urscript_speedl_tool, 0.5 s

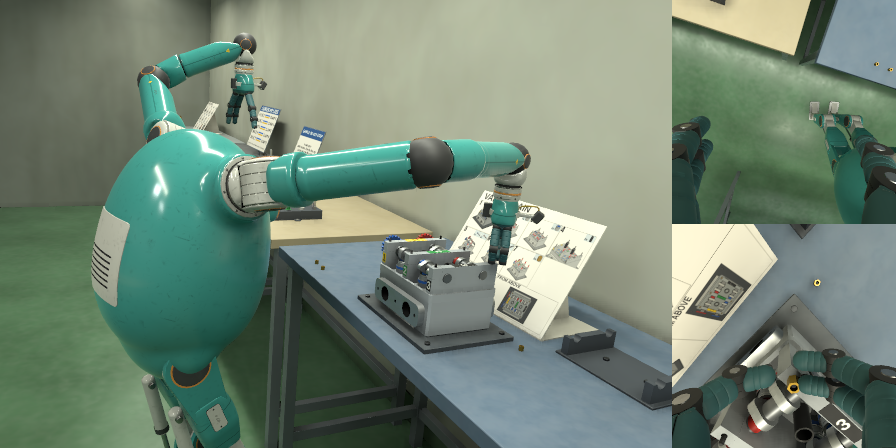R 392 368 1226, 0 100 0, -30 0 -95, 15, tips 0 -16 129, 12 15 131, -12 19 132. L -288 145 1839, 0 100 0, 61 0 -79, 126, tips 0 75 145, 12 -74 147, -12 -74 147. Base. Camera 1400, 2 24 97, 100 -7 0

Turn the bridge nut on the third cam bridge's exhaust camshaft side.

speedl(in_tool([-0.018, -0.014, 0.000, 0.00, 0.00, 0.00]), a=5) # right
rq_move(229) # right
set_thumb([0.000, -0.002, 0.001]) # right
set_index([0.000, 0.000, 0.000]) # right
set_middle([0.000, -0.005, -0.002]) # right
speedl(in_tool([0.000, 0.000, 0.000, 0.00, 0.00, 0.00]), a=5) # left
rq_move(0) # left
set_thumb([0.000, 0.000, 0.000]) # left
set_index([0.000, 0.000, 0.000]) # left
set_middle([0.000, 0.000, 0.000]) # left
set_base([0.000, 0.000, 0.000])
